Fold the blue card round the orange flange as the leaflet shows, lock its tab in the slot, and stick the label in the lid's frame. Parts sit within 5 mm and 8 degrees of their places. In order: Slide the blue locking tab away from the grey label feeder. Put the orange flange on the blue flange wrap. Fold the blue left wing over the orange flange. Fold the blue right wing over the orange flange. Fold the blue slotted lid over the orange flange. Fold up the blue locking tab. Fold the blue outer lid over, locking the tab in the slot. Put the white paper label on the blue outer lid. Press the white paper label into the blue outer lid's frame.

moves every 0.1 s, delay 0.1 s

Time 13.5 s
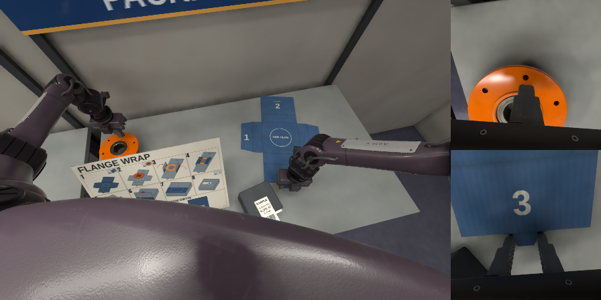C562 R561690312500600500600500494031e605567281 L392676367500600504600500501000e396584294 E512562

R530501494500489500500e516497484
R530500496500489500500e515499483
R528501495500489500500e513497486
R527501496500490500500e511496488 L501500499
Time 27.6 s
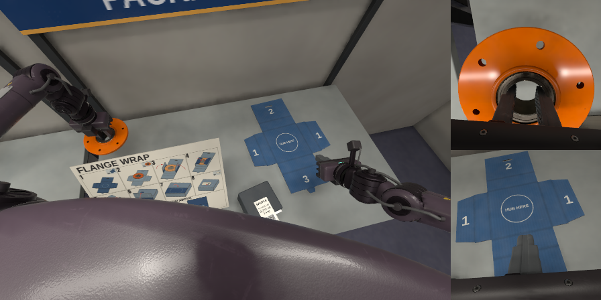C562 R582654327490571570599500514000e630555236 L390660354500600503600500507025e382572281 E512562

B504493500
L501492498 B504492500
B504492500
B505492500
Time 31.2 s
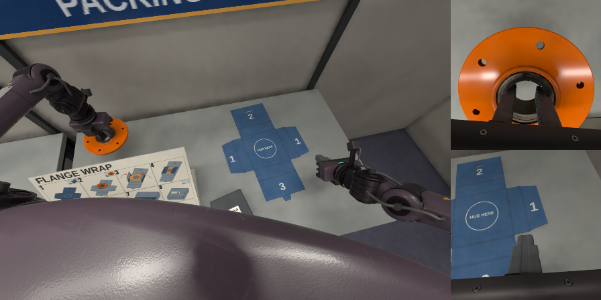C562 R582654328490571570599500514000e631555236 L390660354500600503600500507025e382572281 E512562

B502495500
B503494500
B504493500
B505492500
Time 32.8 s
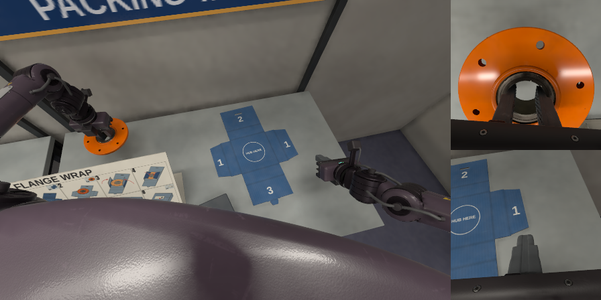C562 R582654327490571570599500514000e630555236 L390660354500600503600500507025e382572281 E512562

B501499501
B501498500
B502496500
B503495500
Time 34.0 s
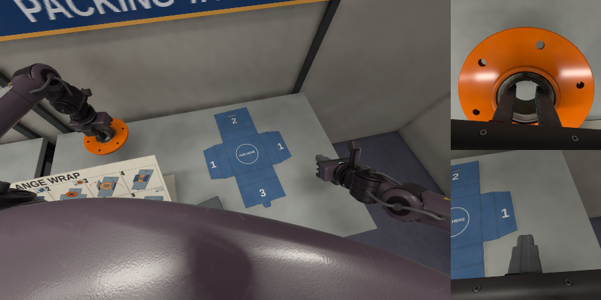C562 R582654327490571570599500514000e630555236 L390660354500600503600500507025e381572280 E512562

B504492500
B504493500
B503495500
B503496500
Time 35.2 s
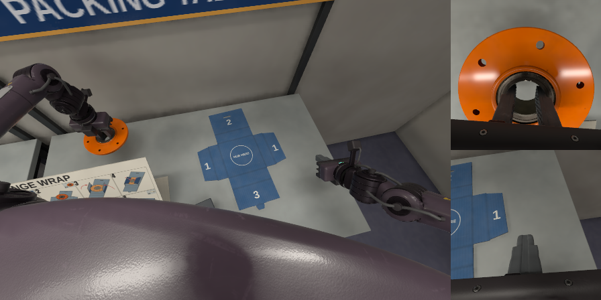C562 R582654328490571570599500514000e630555236 L390660354500600503600500507025e382572281 E512562

B504493500
B504492500
B504491500
B505491500
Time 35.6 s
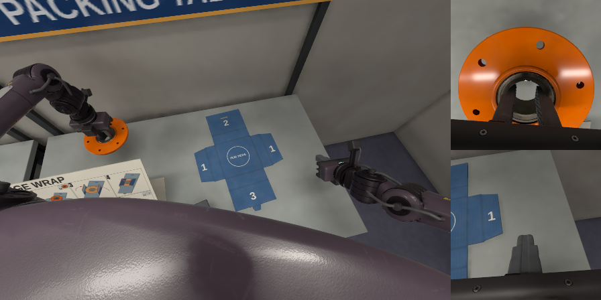C562 R582654327490571570599500514000e630555236 L390660354500600503600500507025e382572280 E512562

B505491500
B505492500
B504492500
B504493500
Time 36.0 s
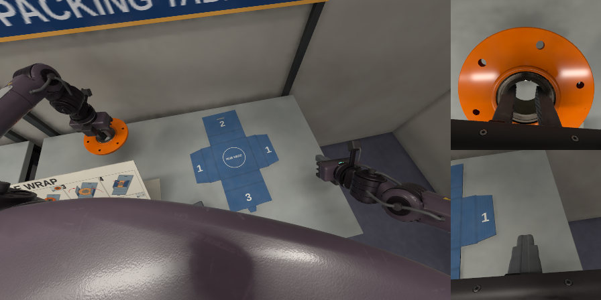C562 R582654327490571570599500514000e630555236 L390660354500600503600500507025e381572280 E512562

B504493500
B503494500
B502496500
B502498500
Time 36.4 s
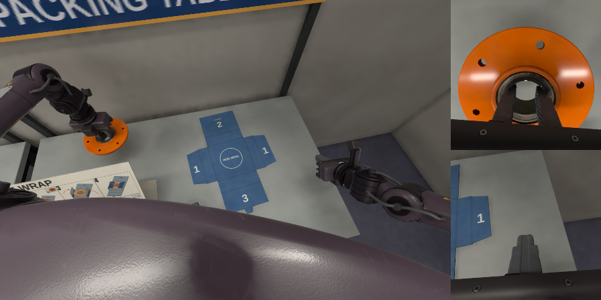C562 R582654327490571570599500514000e630555236 L390660354500600503600500507025e382572280 E512562

hold
B500499500
B500498500
B501497500
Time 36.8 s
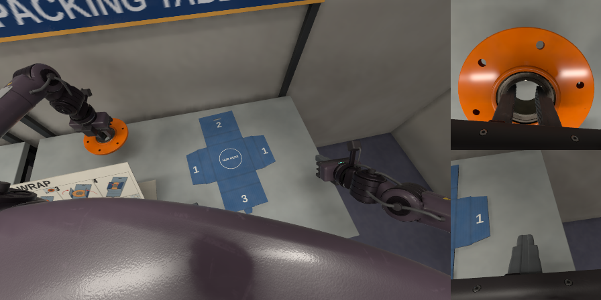C562 R582654327490571570599500514000e631555236 L390660354500600503600500507025e382572280 E512562

B503496500
B503495500
B504493500
B504492500
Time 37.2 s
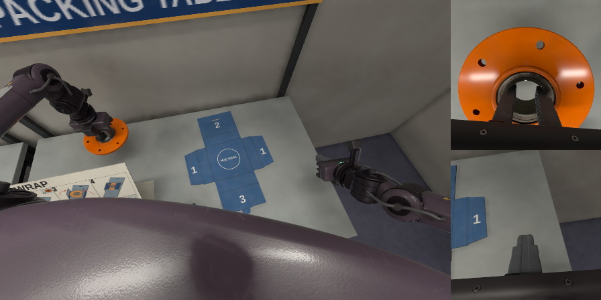C562 R582654327490571570599500514000e630555236 L390660354500600503600500507025e382572280 E512562

B504492500
B505492500
B505491500
B505491500
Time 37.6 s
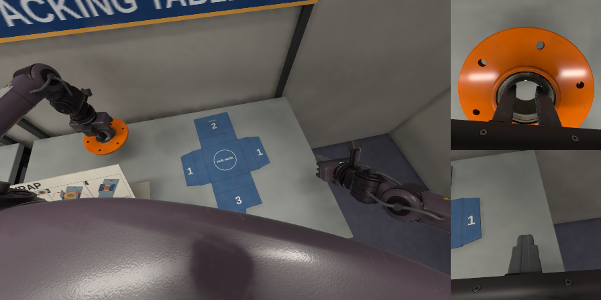C562 R582654328490571570599500514000e630555236 L390660354500600503600500507025e382572281 E512562

B505492500
B504492500
B504493500
B503494500
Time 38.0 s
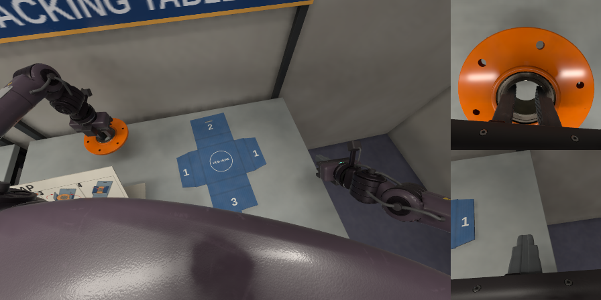C562 R582654327490571570599500514000e630555236 L390660354500600503600500507025e382572280 E512562

B503495500
B502496501
B502497501
hold
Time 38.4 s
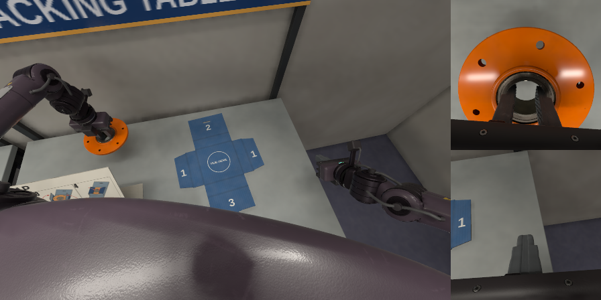C562 R582654327490571570599500514000e630555236 L390660354500600503600500507025e382572281 E512562

hold
B500499499
B501497500
B503495500
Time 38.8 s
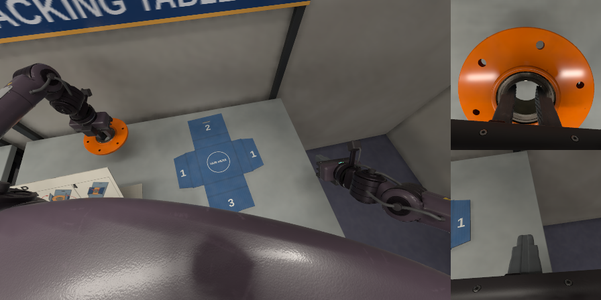C562 R582654327490571570599500514000e631555236 L390660354500600503600500507025e382572281 E512562

B504494500
B504493500
B504492500
B504492500
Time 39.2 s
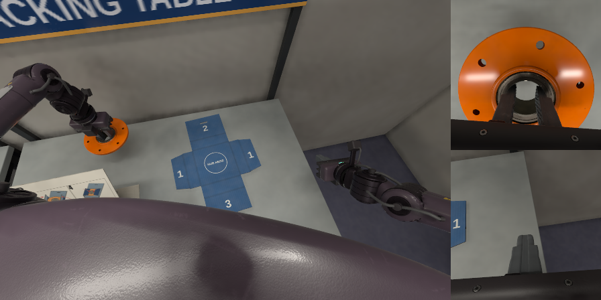C562 R582654327490571570599500514000e630555236 L390660354500600503600500507025e382572280 E512562

B504492500
B505492500
B505491500
B505491500
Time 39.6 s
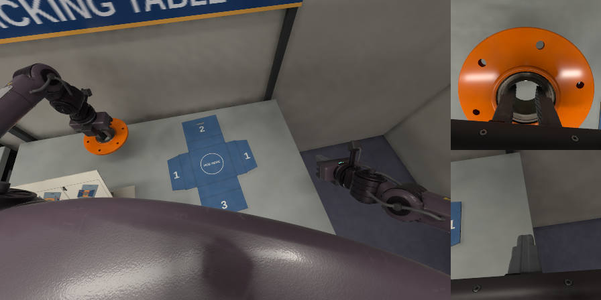C562 R582654328490571570599500514000e630555236 L390660354500600503600500507025e382572281 E512562

B504492500
B504493500
B503494500
B503495500
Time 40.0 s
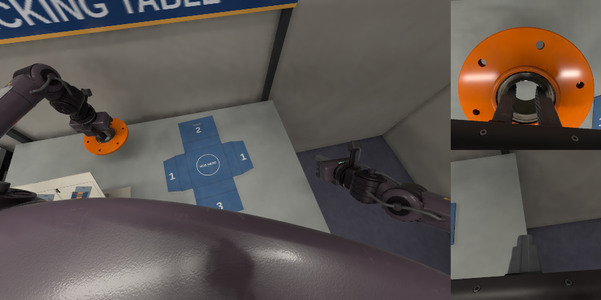C562 R582654327490571570599500514000e630555236 L390660354500600503600500507025e382572281 E512562

B502497500
B501498500
hold
B501499500
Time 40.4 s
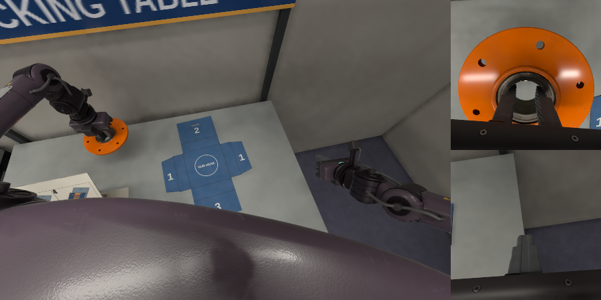C562 R582654327490571570599500514000e630555236 L390660354500600503600500507025e382572280 E512562

B502497500
B503495500
B504493500
B504492500
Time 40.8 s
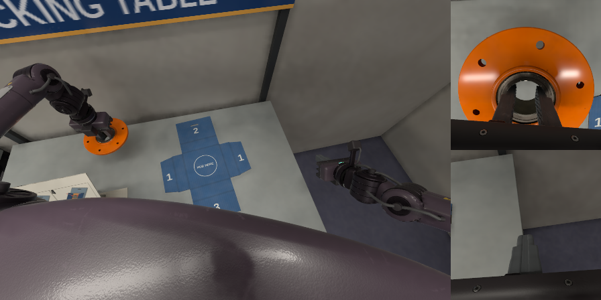C562 R582654327490571570599500514000e630555236 L390660354500600503600500507025e382572280 E512562

B504492500
B504493500
B504493500
B503495500
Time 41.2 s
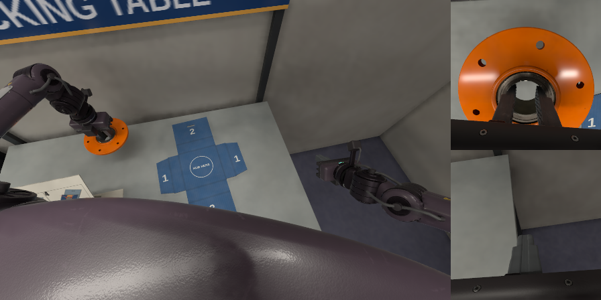C562 R582654327490571570599500514000e630555236 L390660354500600503600500507025e381572281 E512562

B501497500
hold
hold
hold
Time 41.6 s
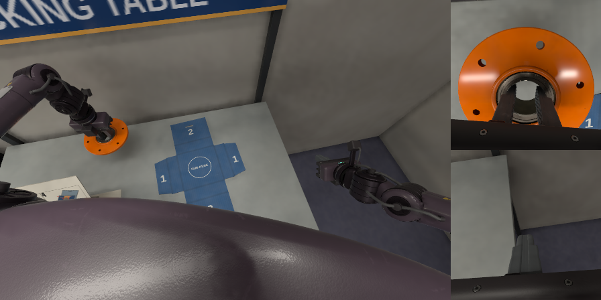C562 R582654327490571570599500514000e630555236 L390660354500600503600500507025e382572280 E512562

hold
hold
hold
hold
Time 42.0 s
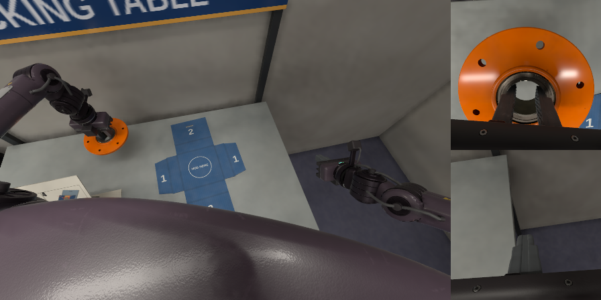C562 R582654327490571570599500514000e630555236 L390660354500600503600500507025e382572281 E512562

L501499498
hold
hold
hold
L502491498
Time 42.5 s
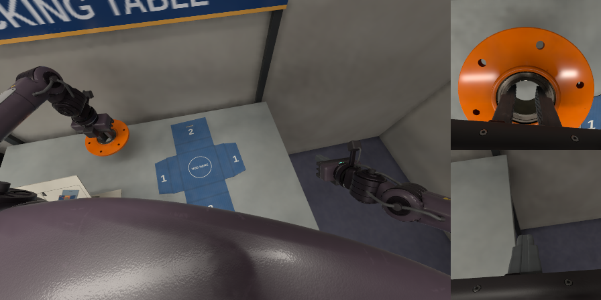C562 R582654327490571570599500514000e630555236 L390662354500600503600500507025e383573281 E512562

hold
hold
hold
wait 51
L512494496500503500500
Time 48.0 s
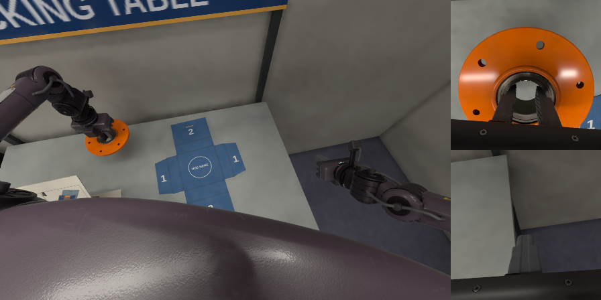C562 R582654327490571570599500514000e630555236 L390662354500600503600500507025e382573281 E512562

L524496493500507500500e498494501
L537499490500510500500
L542499490501511500500
L547501489501512500500
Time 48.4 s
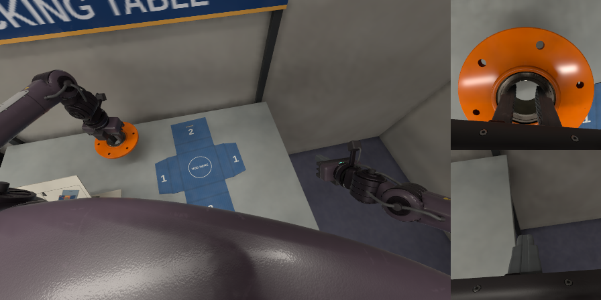C562 R582654327490571570599500514000e630555236 L401664351500600503600500495025e382573281 E512562

L546501489500513500500
L546501490500513499500
L545501490501512500500
L546501489501512500500e509507511
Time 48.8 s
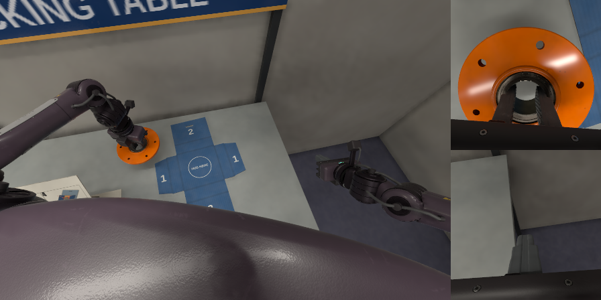C562 R582654327490571570599500514000e630555236 L421667347501600503597500476025e385578282 E512562

L547500489500513499500e511507513
L546500490500513499500e513508514
L546501489500513500500e515508516
L546501489500512500500
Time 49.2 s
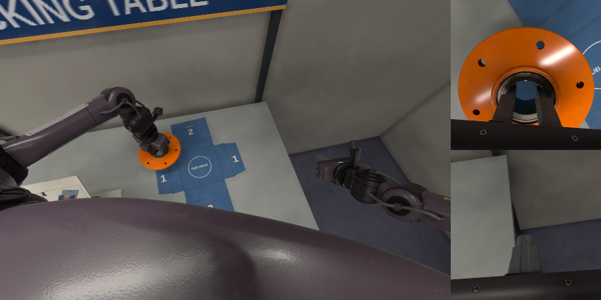C562 R582654328490571570599500514000e630555236 L438671343502600503592500460025e390582287 E512562

L546501489500512499500e519509516
L545501489501513499500e520507517
L544501489501512500500e522509516
L544501490500512500500
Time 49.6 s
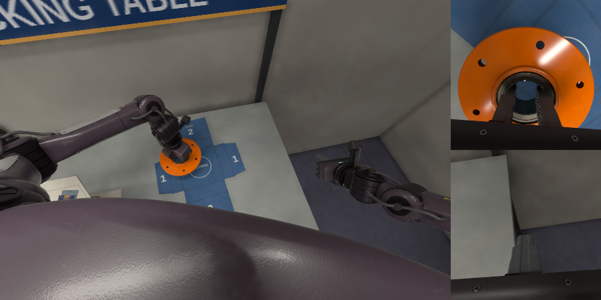C562 R582654328490571570599500514000e630555236 L460675338502600503580500441025e399587293 E512562

L540503491500511499500
L526506493500507499500
L511507495500503500500
L502502498
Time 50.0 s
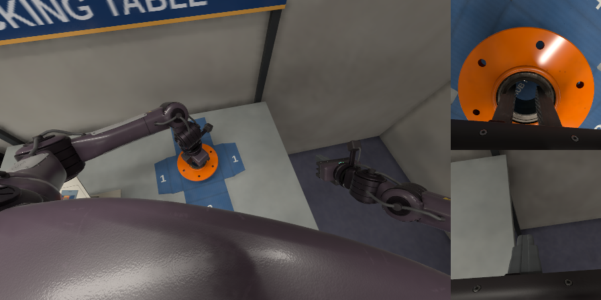C562 R582654327490571570599500514000e629555236 L474680335502600502572500430025e408593298 E512562

hold
L500493499
hold
hold
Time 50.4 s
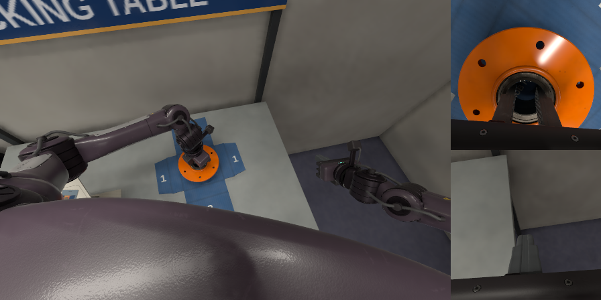C562 R582654327490571570599500514000e630555236 L474681335502600502572500430025e410594298 E512562

hold
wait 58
L500498499
L499502500
L499503499
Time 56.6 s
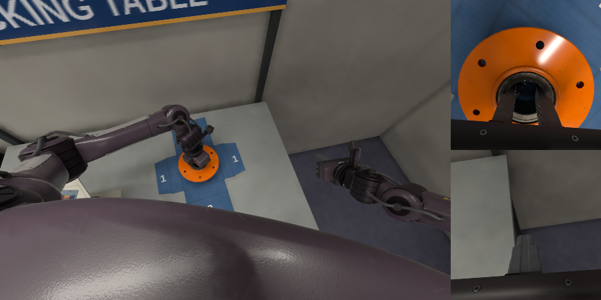C562 R582654328490571570599500514000e630555236 L475682335502600503572500430025e410594298 E512562

L500500499
L501498498
L501499497500500499490
L501499497500500499490
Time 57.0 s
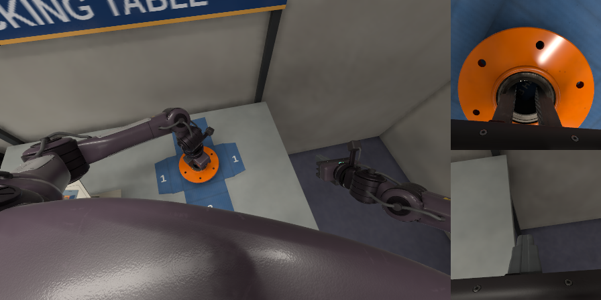C562 R582654328490571570599500514000e630555236 L474685335502600503572501430025e411594298 E512562

L501499497501500499490
L499500497500500499488
hold
hold
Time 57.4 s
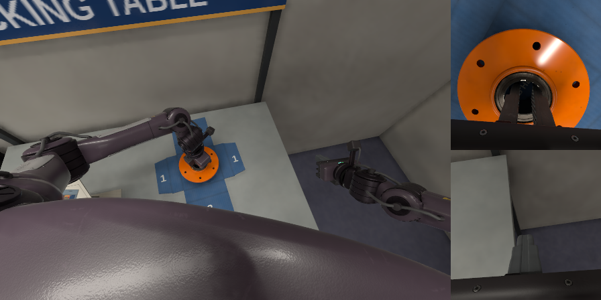C562 R582654328490571570599500514000e629555237 L475684336502600503572500430015e410594298 E512562

hold
hold
hold
hold
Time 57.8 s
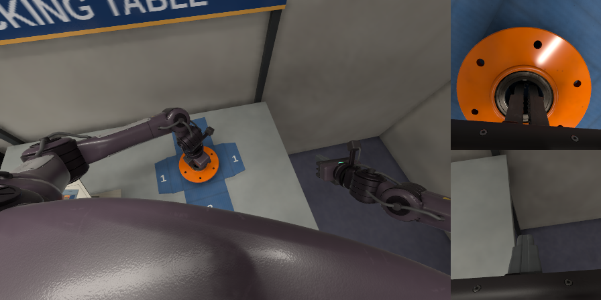C562 R582654328490571570599500514000e629555237 L475684335503600502572500430006e410594298 E512562

hold
hold
L498501499
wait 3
R490504501497499499500 L500489500501500500494
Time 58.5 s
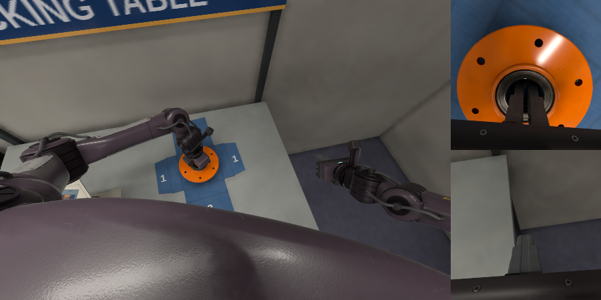C562 R582654328490571570599500514000e629555237 L474685335502600502572500430006e410594298 E512562

R480509502493497497500 L498479499501499500500
R470513505489496496500 L489477496500495500500
R463516506486495495500 L479479492499490501500e482487497
R459517506485494494500 L472484488499486501500e476482495
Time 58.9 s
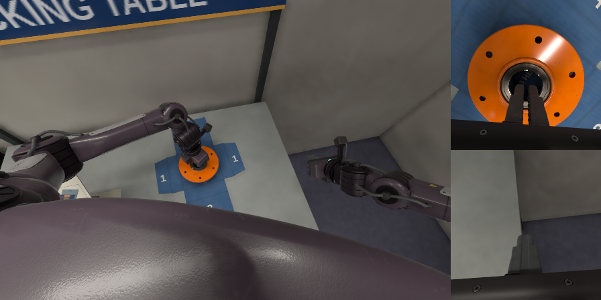C562 R574657329490578562598499518000e627557246 L472677335502600503574501433006e407592298 E512562

R458517505485494494500 L468489486499484501500
R459517505485495494500 L465493486499483501500
R459517504485495494500 L466495487499483500500
R459517504484494494500e453510551 L466498491499483501500
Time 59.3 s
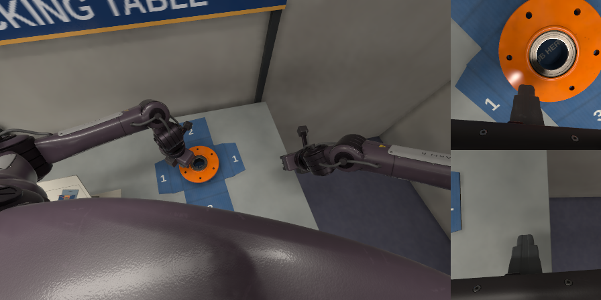C562 R556665333492590542596495527000e617562269 L459671329500600502588501452000e396585293 E512562

R459518504484494494500 L466501494499483501500
R460517506485494495500 L467504498500483501500
R461517504485494495500 L467507501500483501500
R463517504486495495500 L467509504499483501500
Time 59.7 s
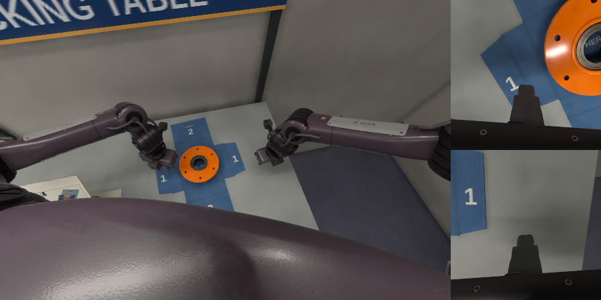C562 R538673335497598519593495537000e596567289 L444671327498600501597502477000e387578287 E512562

R467519503487495495500 L468512505499483501500
R481519501492497497500 L470515505500484501500
R494517500 L473517505500486501500
R502511499 L485517502500492501500
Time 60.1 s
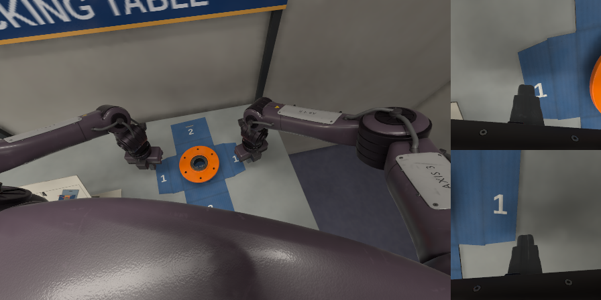C562 R525681337503600501590497544000e572573297 L430677330497600500600503503000e384575283 E512562

L497516500
L500510499
L500504499500500500500
L500501499
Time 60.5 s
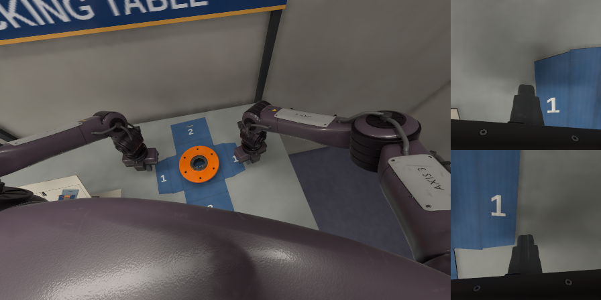C562 R525683337503600501590497543000e570574297 L425683331496600499599504510000e385577283 E512562

hold
hold
hold
L501500499
R501500499 L502499499
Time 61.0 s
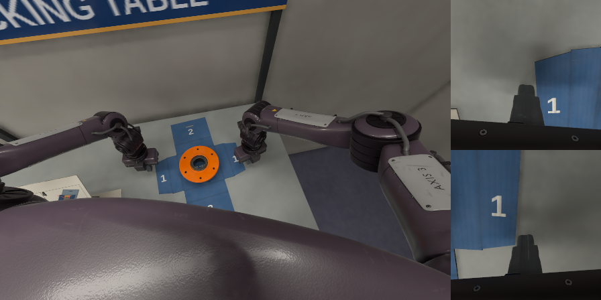C562 R525683337503600501590497543000e571574297 L425683331497600499599504510000e385577283 E512562

hold
hold
hold
R500508500 L500509499
R500516501 L500518500
